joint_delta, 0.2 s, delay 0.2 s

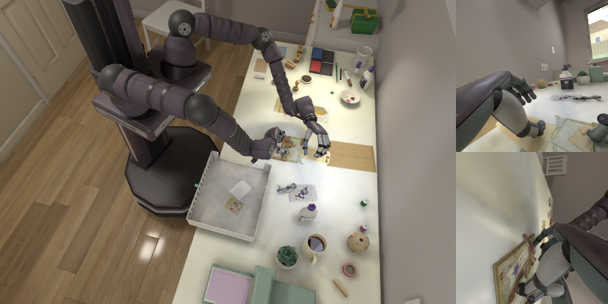R joints -4 77 4 92 -103 -34 -41, 602 159 12, 51 51 -69, -71 71 0, 56, tips 12 -7 140, 14 93 140, 7 36 72, -9 34 62, -22 33 56. L joints 45 88 31 69 -116 -44 50, 738 164 33, 27 -75 -60, -74 24 -63, 49, tips 15 -10 140, 21 -75 141, 4 -75 141, -12 -75 136, -28 -77 121. Torso joints 539. Camera 786 -651 1131, -28 48 -83, 86 52 0

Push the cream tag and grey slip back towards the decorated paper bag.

R499477504523508508500508t503492500i501506500m500499507r500498507l500498505 L501501500501500501498506t501506499i500500500m500500500r500500500l500500500
